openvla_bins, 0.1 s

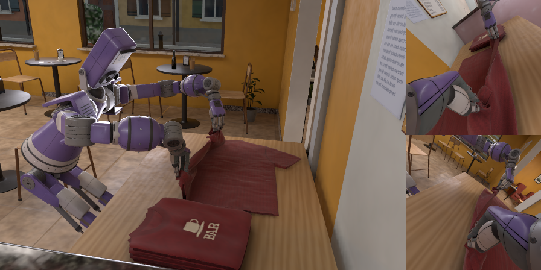R -95 143 1267, -2 93 36, 23 -34 91, 0, tips 14 38 125, 20 52 126, 5 53 126, -13 48 122. L 59 -31 1617, -2 93 36, -31 -35 88, 0, tips 15 -38 125, 22 -52 126, 4 -49 125, -12 -47 122. Base. Camera 698, 3 -93 -36

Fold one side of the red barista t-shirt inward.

120 131 130 128 125 128 0 128 128 128 128 128 128 128 128 128 128 128 128 119 123 129 128 128 128 2 128 128 128 128 128 128 128 128 128 128 128 128 128 128 128
